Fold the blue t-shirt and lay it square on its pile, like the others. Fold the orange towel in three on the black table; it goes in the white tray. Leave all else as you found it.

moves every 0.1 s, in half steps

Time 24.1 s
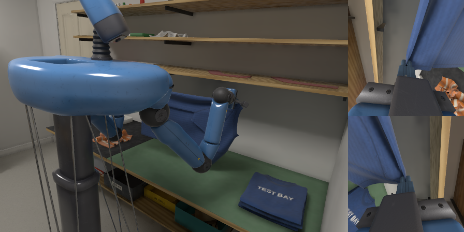C518 R581570540552527581515404522003e532631482 L448570626553526581485597478004e411633564

R499462498509502492500 L499460498509500492500
R499464498510502493500 L497464499508500494500
R499466498508500494500 L497466499508500494500
R499470498507500495500 L499470498507500495500
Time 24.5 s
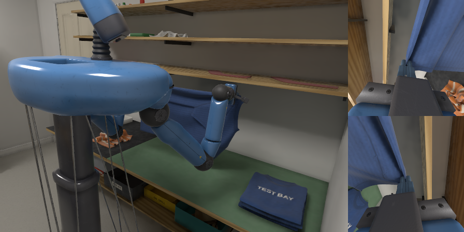C518 R580562540553519582510402516003e534629483 L448562625554519582490598484004e412631568

R499482498506500498500 L499482498506500498500
hold
hold
hold
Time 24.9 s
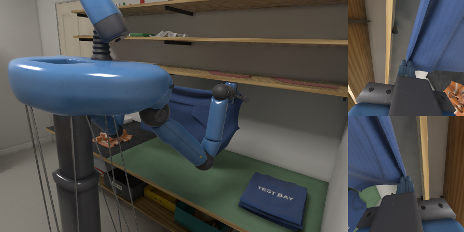C518 R580561540553517583510402514003e535629483 L448561625554517582490599486004e413630568

hold
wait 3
B496501499
B486503498
R497496497 B474506496
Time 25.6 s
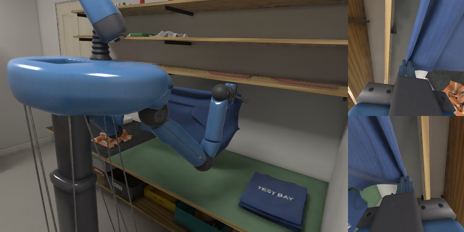C518 R580562539553518583510402515003e533629481 L448561625555518582490598486004e411630566

B463508495
B454510493
B447511492
B443513491
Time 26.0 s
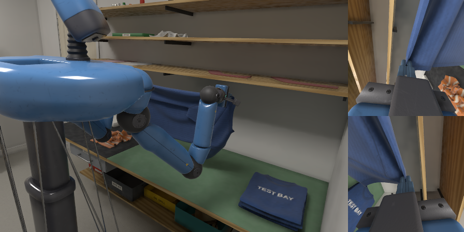C518 R566561521555517582510402514003e519629465 L436561609556517581490599486004e399630553

B440513491
B439514490
B440513490
B443513491
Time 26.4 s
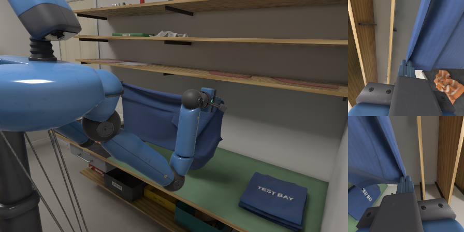C518 R545560494558517580510401514003e499629443 L418561587559517579490599487004e382630534

B448511492
B455510493
B465507495
B475505496
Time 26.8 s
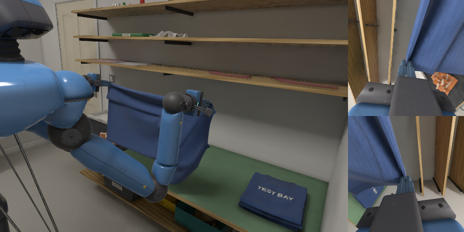C518 R531560477560517579510401513003e484629426 L406560573561517578490599487004e368630520

B486503498
hold
hold
hold
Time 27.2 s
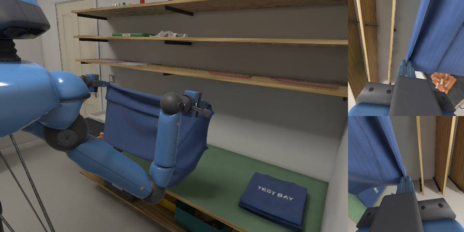C518 R531561477560517578511402514003e481629424 L406561572561517578489599487004e366630518

hold
hold
hold
hold
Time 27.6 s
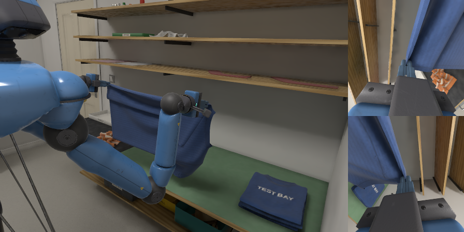C518 R531560476560517578511401514003e481629424 L405561572561517578489599487004e366630518

hold
hold
hold
hold
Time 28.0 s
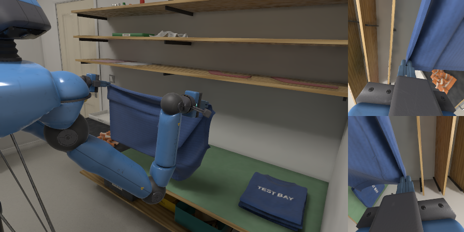C518 R531561477560517578511402514003e481629424 L406561572561517578489599487004e366630518

hold
hold
hold
hold
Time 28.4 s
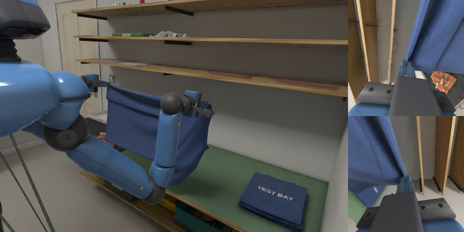C518 R531561477560517578511402514003e481629423 L405561572561517578489599487004e366630518

hold
hold
hold
hold
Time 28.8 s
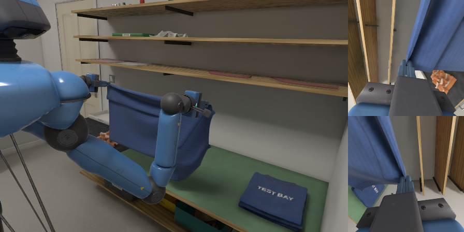C518 R531561477560517578511402514003e481629424 L406561572561517578489599487004e366630518

hold
hold
hold
hold
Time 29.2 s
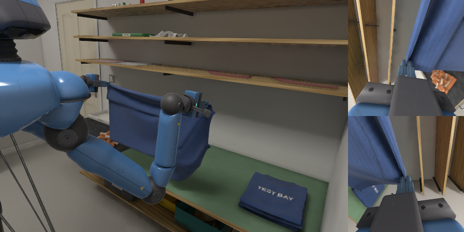C518 R531561477560517578511402514003e481629424 L406561572561517578489599487004e366630518

hold
hold
hold
hold
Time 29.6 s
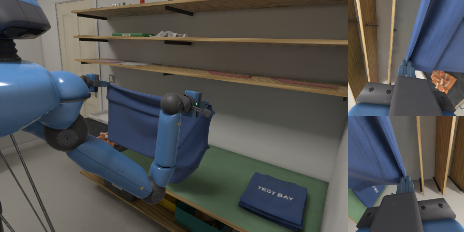C518 R531561477560517578511402514003e481629424 L406561572561517578489599487004e366630518

hold
hold
hold
hold
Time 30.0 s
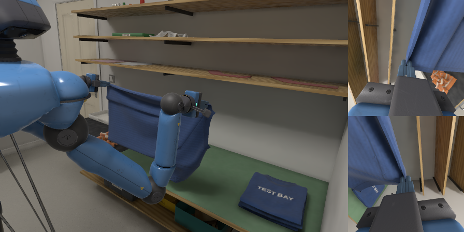C518 R531561477560517578511402514003e481629424 L406561572561517578489599487004e366630518

hold
hold
hold
hold
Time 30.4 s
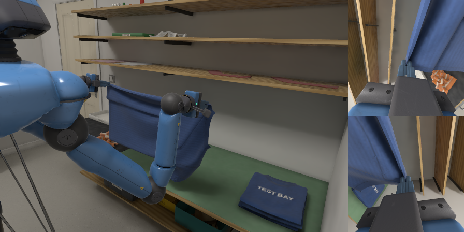C518 R531561477560517578511402514003e481629424 L406561572561517578489599487004e366630518

hold
hold
hold
hold
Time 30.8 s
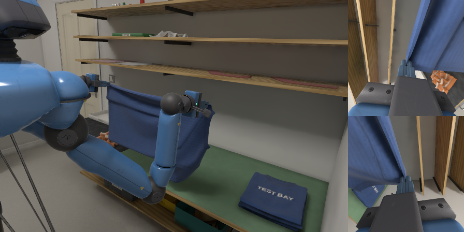C518 R531561477560517578511402514003e481629424 L406561572561517578489599487004e366630518

hold
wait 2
B494504500
B484511500
B474518499
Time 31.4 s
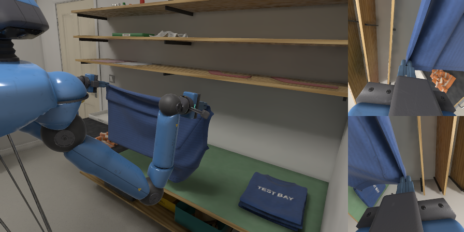C518 R528562476559518578511402514003e478629422 L403561571561518578488598487004e362630517

B469521499
B471519500
B482512500
hold
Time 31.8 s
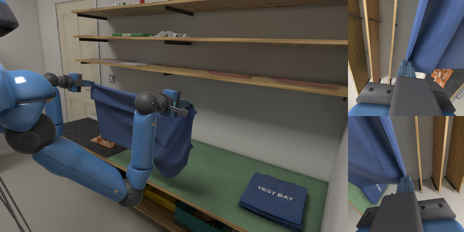C518 R510559469560516578510401513003e464629418 L385560565561516578490599487004e349630512

hold
hold
hold
hold
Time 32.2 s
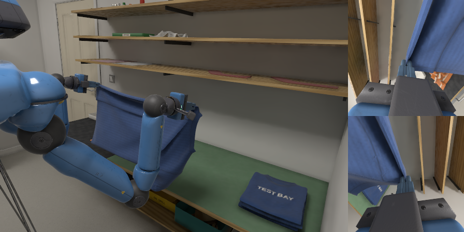C518 R517562472560518578511402514003e465629418 L392561567561518577488598487004e350630513

hold
hold
hold
hold
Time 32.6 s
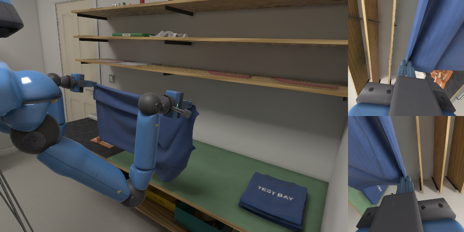C518 R513560471560517578510401514003e464629418 L388560566561517578489599487004e349630512

hold
hold
hold
hold
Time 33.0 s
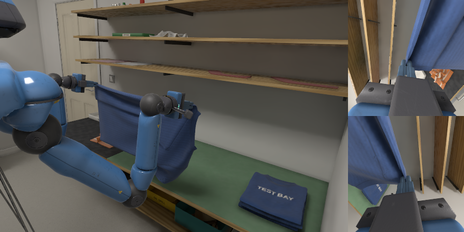C518 R514560471560517578511402514003e465629418 L389561566561517578489599487004e349630512

hold
hold
hold
hold
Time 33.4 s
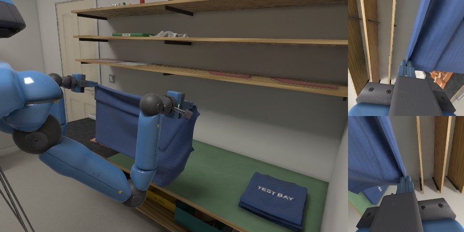C518 R515561471560517578511402514003e465629418 L390561567561517578489599487004e349630512

hold
hold
hold
hold
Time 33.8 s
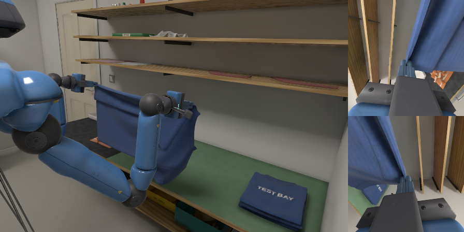C518 R514561471560517578511402514003e465629418 L389561567561517578489599487004e349630512

hold
hold
hold
hold
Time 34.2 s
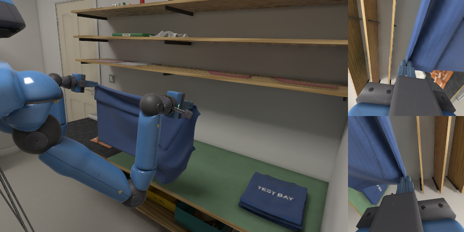C518 R514561471560517578511402514003e465629418 L389561567561517578489599487004e349630512

hold
hold
hold
hold
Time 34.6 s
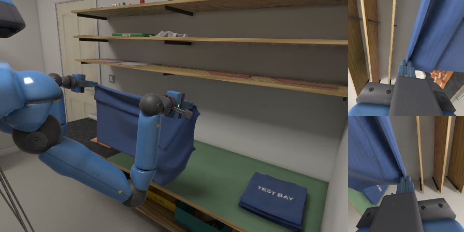C518 R514561471560517578511402514003e465629418 L389561567561517578489599487004e349630512

hold
hold
hold
hold
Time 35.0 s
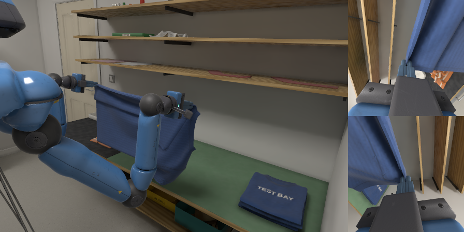C518 R514561471560517578511402514003e465629418 L389561567561517578489599487004e349630512

hold
hold
hold
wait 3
R496512495496500502500 L497512497496500502500
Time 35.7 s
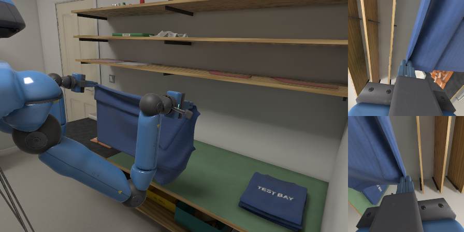C518 R514561471560517578511402514003e465629418 L389561567561517578489599487004e349630512

R494526492493500505500 L495526493493500505500
R492534491492500508500 L492534492492500508500
R491538489492502508500 L492536492492500508500
R491542489490502507500 L492542492490498507500
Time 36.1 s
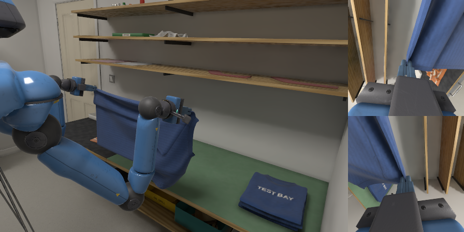C518 R513568469559525577515403519003e462631416 L388568565560524576484597481004e348633510

R492546491488500507500 L492546492488498507500
R494550492489500509500 L495550493489500509500
R497554493489500509500 L495552493489500511500
R497556493487500510500 L496554495487500510500
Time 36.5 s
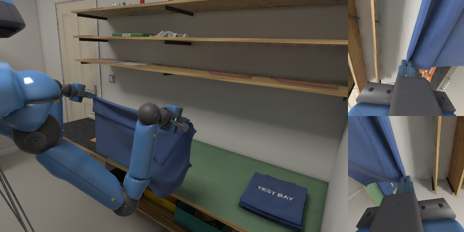C518 R512579467557535574521406528003e458635414 L387579564557535574478594473004e346637505

R496556495487500510500 L498554496487500510500
R497554497487500510500 L497556497487500510500
R497556497487500510500 L497556497487500510500
R497556497487500510500 L497556497487500510500
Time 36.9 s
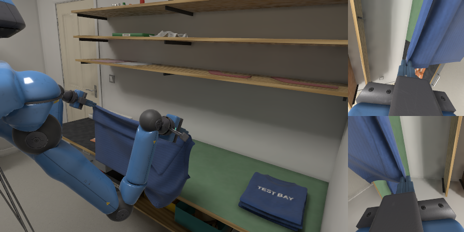C518 R511592466554547570528412537003e453639413 L386592563554547570471589463004e344641500

R498556496487502510500 L496556495487500510500
R498556494487502510500 L497556497488500512500
R496556495488500512500 L497556497488500512500
R497556497488500512500 L498556496487500510500
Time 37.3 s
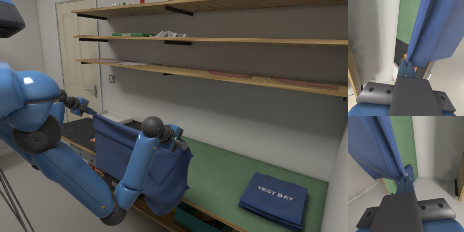C518 R510605466550558565536418545003e448642411 L386605562550558565464582455004e341644495

R499556498487500510500 L498556496487498510500
R499554498487500510500 L497554499487498510500
R499554498487500510500 L498554501487500510500
R501554502485500511500 L501556502485500511500
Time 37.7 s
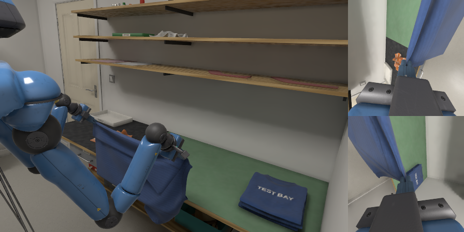C518 R510616465546566559541425552003e444644410 L386616562546566559459575448004e340646491

R502554504485500511500 L502556504485500511500
R504556505487500510500 L504554505488500512500
R504556505487500510500 L504554505488500512500
R504554505487500510500 L505554507487500510500
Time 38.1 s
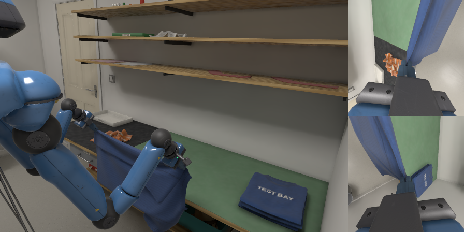C518 R511630467539577551547436561003e442645411 L387630563539577551453564439004e340647489

R505552507485500511500 L505554507487500510500
R505552507485500511500 L505552507485500511500
R505552507485500511500 L505552507485500511500
R508550508486500513500 L504552509486500513500
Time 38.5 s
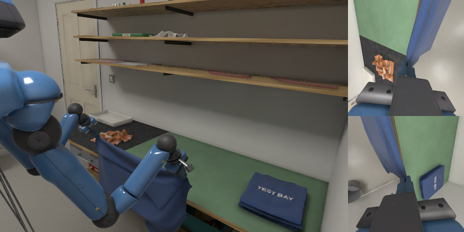C518 R512643468532585541552448567003e442645412 L388643565532585541448553433004e340647489

R508548508486500513500 L506550508486500513500
R506548508485500511500 L508546508485500511500
R507544510487500510500 L506542508485500511500
R508538509489502509500 L506538508487500510500
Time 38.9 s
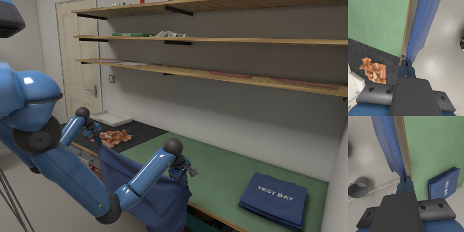C518 R514654471524592532556460573003e444643415 L389653567524592531444539427004e342645492

R508534508489502509500 L507534510489500509500
R505530507488500507500 L506530508491500508500
R505526507490500507500 L505526507492500508500
R502516504 L503514503
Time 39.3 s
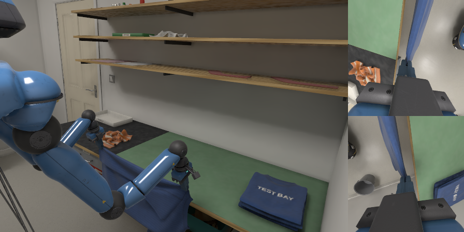C518 R515661472518595523559470575003e446641418 L391661569518595524441530425004e344643495

L500504500
hold
hold
hold
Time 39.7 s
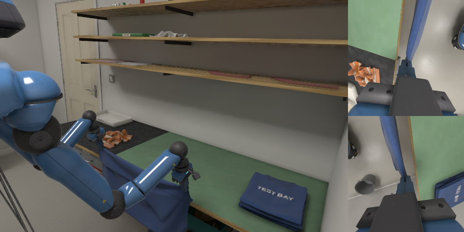C518 R515662473518596523559471575003e446641418 L391662569518596524441530425004e344643495

hold
L498498501
L498498501498500501500
hold
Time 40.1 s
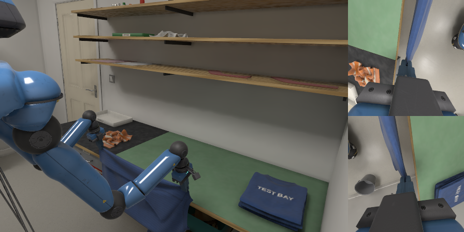C518 R515662473518596523559471575003e446641418 L391661569518596523441529425004e344643495

hold
hold
hold
hold
hold
